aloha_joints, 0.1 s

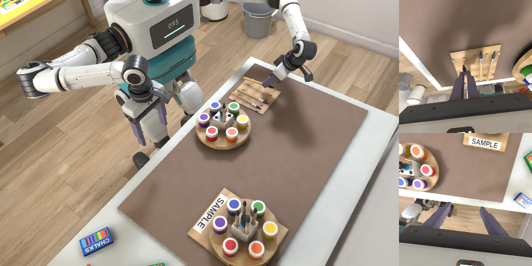R joints 136 64 -117 111 -67 98 -145, 390 -320 961, 0 0 -100, 14 -99 0, 90. L joints 94 33 -101 72 -63 104 -133, 439 210 828, -49 -5 -87, 12 -99 -1, 9. Torso joints 245. Base. Camera 1003 -636 1790, -47 39 -79, 70 72 -6
[1.647, 0.578, -1.760, 1.262, -1.098, 1.817, -2.319, 0.07, 2.368, 1.113, -2.038, 1.929, -1.168, 1.705, -2.525, 0.70, 0.245, 0.000, 0.000, 0.000]

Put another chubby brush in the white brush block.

[1.740, 0.627, -1.751, 1.508, -1.136, 1.713, -2.165, 0.00, 2.368, 1.114, -2.038, 1.930, -1.169, 1.704, -2.524, 0.70, 0.246, 0.000, 0.000, 0.000]
